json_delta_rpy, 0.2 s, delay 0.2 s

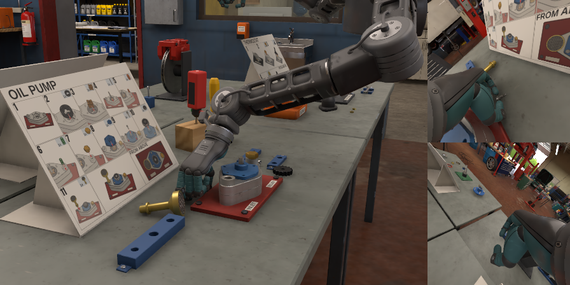R 441 -417 388, 1 0 -100, 100 2 1, 13, tips 17 27 107, 17 67 108, 6 43 74, -10 41 66. L 491 518 -4, 0 1 -100, -58 -81 0, 8, tips 18 -30 107, 18 -64 108, 6 -44 74, -10 -40 66. Base. Camera 397 1468 417, 6 -96 -29, -100 -6 1

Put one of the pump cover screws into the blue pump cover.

{"left": {"grip": 0.01, "index": {"index_x": 0.6, "index_y": 1.7, "index_z": 0.1}}}
